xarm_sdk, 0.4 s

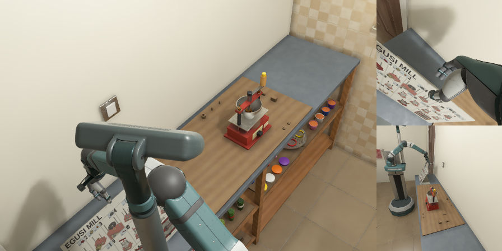R 44 602 291, 0 -41 -91, 0 91 -41, 43, tips 15 18 124, 23 75 126, 7 76 125. Base. Camera -256 -175 1378, 49 51 -71, 66 -75 -8
arm.set_servo_cartesian([44.1, 602.5, 291.3, -155.9, 0.0, -179.8])
arm.set_gripper_position(378)
arm.move_thumb(15.0, 18.0, 124.1)
arm.move_index(23.4, 75.3, 125.7)
arm.move_middle(6.5, 76.0, 125.4)
base.move(0.0, 0.0, 0.0)

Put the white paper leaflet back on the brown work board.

arm.set_servo_cartesian([42.3, 585.4, 257.1, -155.8, 0.1, -179.8])
arm.set_gripper_position(380)
arm.move_thumb(15.2, 17.4, 124.1)
arm.move_middle(6.5, 75.4, 125.4)
base.move(-0.1, 0.0, 0.0)
